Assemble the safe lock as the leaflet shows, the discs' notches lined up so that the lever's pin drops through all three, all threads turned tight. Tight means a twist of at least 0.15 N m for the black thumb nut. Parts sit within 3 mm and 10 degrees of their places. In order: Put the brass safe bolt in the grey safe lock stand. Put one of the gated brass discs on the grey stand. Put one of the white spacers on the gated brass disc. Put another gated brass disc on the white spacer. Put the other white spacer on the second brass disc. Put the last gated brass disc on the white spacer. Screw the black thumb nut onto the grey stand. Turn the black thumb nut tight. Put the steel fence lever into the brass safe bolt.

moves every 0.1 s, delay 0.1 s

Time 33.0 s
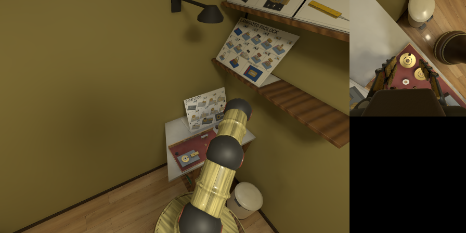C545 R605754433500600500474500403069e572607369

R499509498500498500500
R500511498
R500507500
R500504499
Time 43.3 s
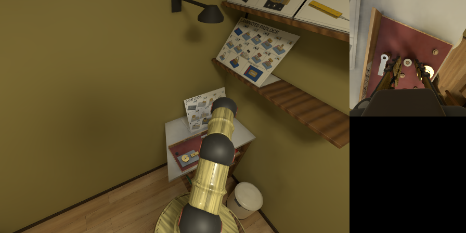C545 R584759442500600499576500435040e560611376

R500498498500500500474
hold
hold
hold
hold
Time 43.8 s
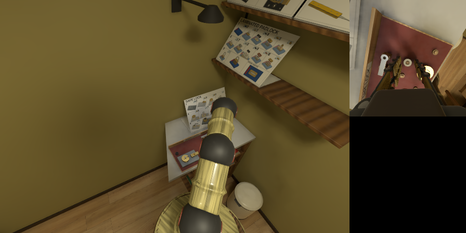C545 R584759442500600499576499435040e560611376

hold
hold
hold
hold
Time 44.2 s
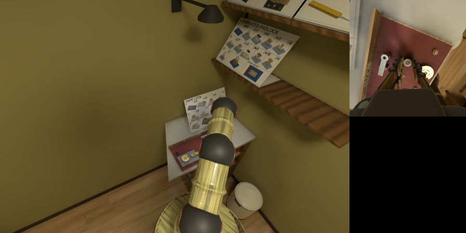C545 R584759442500600499576499435024e560611376

hold
hold
hold
R500492498
R498484497
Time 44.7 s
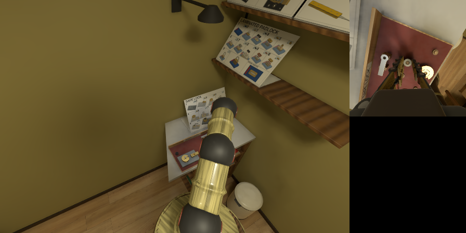C545 R584759442500600499576499435024e560611376

R491474493
R482470486
R472472478
R465480472
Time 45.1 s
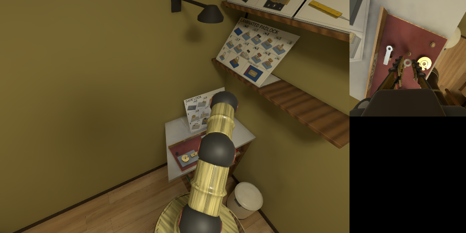C545 R578748438501600500576500435024e557601373

R461487470
R460492470
R460495469
R460497469
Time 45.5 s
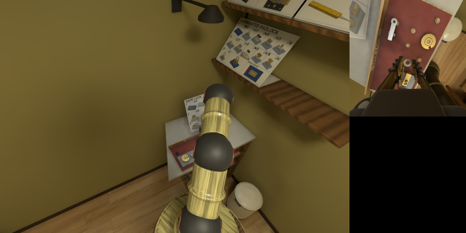C545 R562743426501600500576499435024e548588368

R459498469
R459499469
R460499469
R462499470
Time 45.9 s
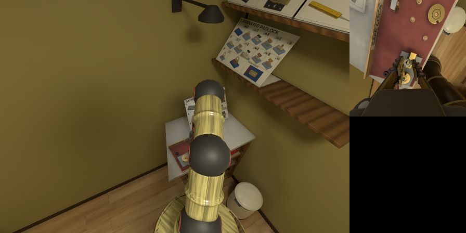C545 R544743413501600500576499435024e538582364

R468500474
R475499480500500501500
R483499487
R490500492
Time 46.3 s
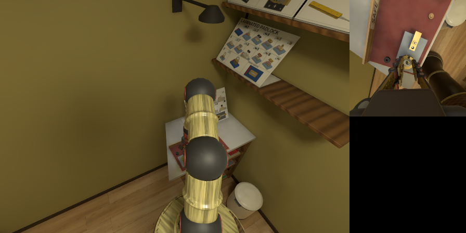C545 R531744403501600500576500435024e530578362

R496501495
R498501497
R499500498
R500500498
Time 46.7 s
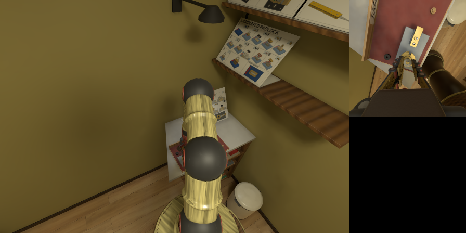C545 R529745402500600500576500435024e528579361

hold
hold
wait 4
R500501499
R500504499
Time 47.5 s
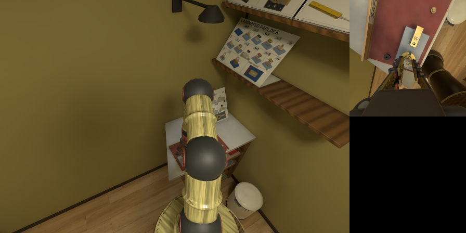C545 R529745402500600500576500435024e528579362

R500507498
R500508499
R500508499
R500507499
